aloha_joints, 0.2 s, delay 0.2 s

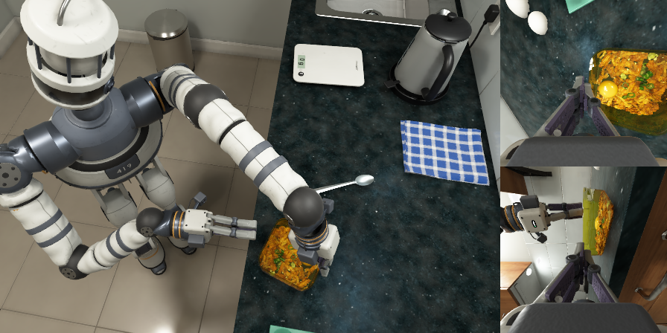R joints 51 4 128 116 5 44 -65, 443 162 960, 65 76 0, 1 -1 -100, 0. L joints 147 -8 -15 51 9 -63 -65, 603 244 979, 30 16 -94, -82 -46 -34, 0. Torso joints 410. Camera 693 -20 1766, -42 30 -86, 58 81 0
[2.562, -0.145, -0.262, 0.894, 0.150, -1.100, -1.129, 0.00, 0.883, 0.078, 2.232, 2.019, 0.089, 0.763, -1.137, 0.00, 0.410]

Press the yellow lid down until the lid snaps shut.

[2.582, -0.161, -0.287, 0.901, 0.151, -1.135, -1.060, 0.00, 0.793, -0.070, 2.222, 1.998, -0.163, 0.856, -1.104, 0.00, 0.410]
